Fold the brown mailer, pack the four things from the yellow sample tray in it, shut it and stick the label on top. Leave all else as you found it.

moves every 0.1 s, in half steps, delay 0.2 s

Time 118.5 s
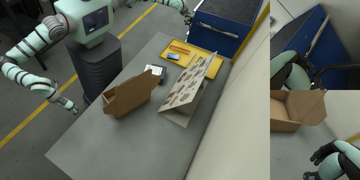C554 R421698358499600500591500459026t512520605i518558605m503559605e338661406 L614709567505599489408500460000t514471590i516455591m505462553e523663596

L436496420499522502500
L424496405501526503500
L423494403501526503500
L423494403499526504500
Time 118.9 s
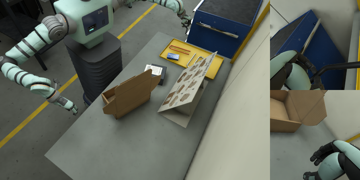C554 R421698358499600500591500459026t512520605i518558605m503559605e338661406 L601709550503599489403500474000t514471590i516455591m505462553e521663598

L424494405499526504500
L425496403499526504500
L425496403499526504500
L423494403499524504500
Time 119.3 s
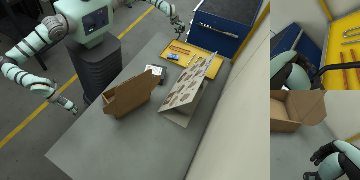C554 R421698358499600500591500459026t512520605i518558605m503559605e338660406 L584708529500599489400499493000t514471590i516455591m505462553e522663597

L422494405499520504500
L425494403499518502500
L425492403499518502500
L425492403499518504500e536544430
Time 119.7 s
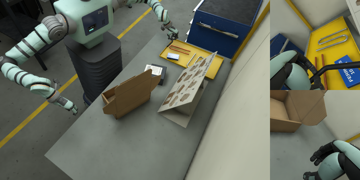C554 R421698358499600500591500459026t512520605i518558605m503559605e338660406 L570708511497599490400498506000t514471590i516455591m505462553e529666589

L423494403499516504500
L424494405499516502500
L426492406499516502500
L424492405499516502500
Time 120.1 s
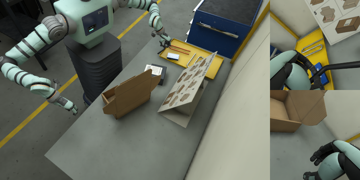C554 R421698358499600500591501459026t512520605i518558605m503559605e338660406 L553707489495599491402496518000t515471590i516455591m505462553e536676572

L424494405499516502500
L426494406499516502500
L426492406499516502500e492530386
L426494406499516502500e483526387
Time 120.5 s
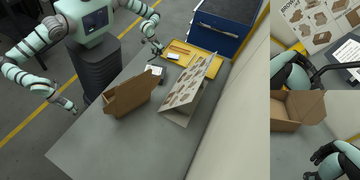C554 R421698358499600500591500459026t512520605i518558605m503559605e338660406 L537707468493599492405496530000t515471590i516455591m505462553e540684547

L425494408499518502500
L425494410499520504500
L425496408499522504500
L425498410497524503500
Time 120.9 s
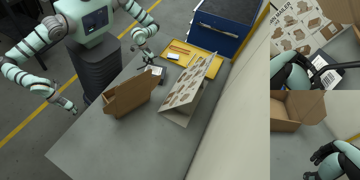C554 R420698358500600500591500459026t512520605i518558605m503559605e338660406 L518706444490599494410494544000t515471590i516455591m505462553e535688522

L425498410497526503500
L425498410499526504500
L425498410499526504500
L425498410497528503500
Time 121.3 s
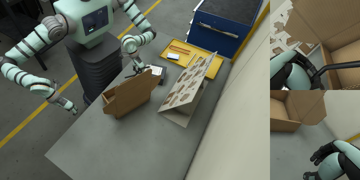C554 R420698358500600500591500459026t512520605i518558605m503559605e338660406 L501706424487599497421492560000t515471590i516455591m505462553e527686502

L428502413497526503500
L445520431497520503500
L463542454497514503500
L482566477497508501500
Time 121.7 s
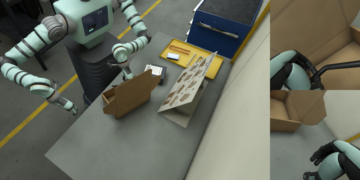C554 R420698358500600500591500459026t512520605i518558605m503559605e338660406 L487710406486599499432491573000t515471590i516455591m505462553e517681487

L497584495
L505588504e497524516
L504584506e497520514
L505570504497500501500e492518512
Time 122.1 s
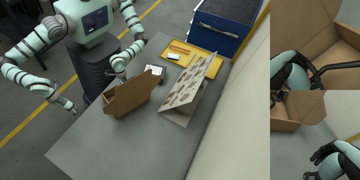C554 R420698358500600500591500459026t512520605i518558605m503559605e338660406 L485728404486599499434491574000t515471590i516455591m505462553e514685487

L503554503e491514510
L503528505
hold
hold
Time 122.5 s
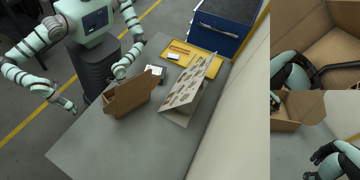C554 R420698358500600500591500459026t512520605i518558605m503559605e338660406 L486738404486599498434492575000t515471590i516455591m505462553e512688489

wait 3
L501498503
hold
L501496503
hold
hold
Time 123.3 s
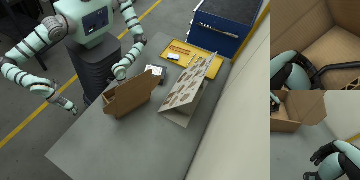C554 R420698358500600500591500459026t512520605i518558605m503559605e338660406 L486738404485599498434492575000t515471590i516455591m505462553e512688489

Lt502493497i501507496
Lt501498499i501503499
Lt500501500i500499500
Lt500501500i500499500
Lt500502500i500498500
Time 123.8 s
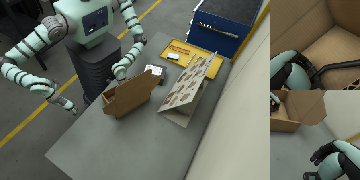C554 R420698358500600500591500459026t512520605i518558605m503559605e338660406 L486738404485599498434492575001t515472590i516455592m505462553e512688489

Li500498499
Lt499506500i499493499m500500501
Lt499508500i498489499m500501505
Lt499505501i498490500m500502506
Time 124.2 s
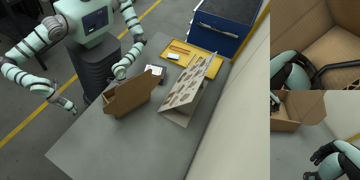C554 R420698358500600500591500459026t512520605i518558605m503559605e338660406 L486738404485599498434492575006t515475590i516451591m505462553e512688489

Lm500501506
L501490503m500500505
L501452503
L499410502m500500503
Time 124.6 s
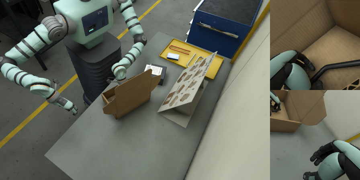C554 R420698358500600500591500459026t512520605i518558605m503559605e338660406 L486738404485599498434492575015t514480591i514442591m505464559e512688489

L499392504e516470484
L501392504e516466482
L514404515500504500500
L530424531500510500500
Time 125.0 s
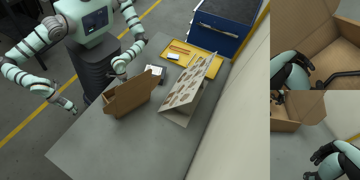C554 R420698358500600500591500459026t512520605i518558605m503559605e338660406 L486717405485599498434492575015t514480591i514441591m505464562e516682487

L553454556501518498500
L576480576499524496500
L586492585499528497500
L587496588501530498500
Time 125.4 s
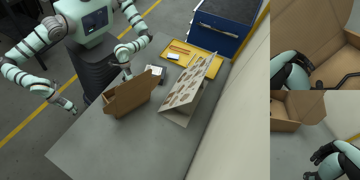C554 R420698358500600500591500459026t512520605i518558605m503559605e338660406 L497706415487599499444494582015t514480591i514441591m505464562e528681498

L587496588501528498500
L584498589499528497500
L582500590499526496500
L581500592499526496500
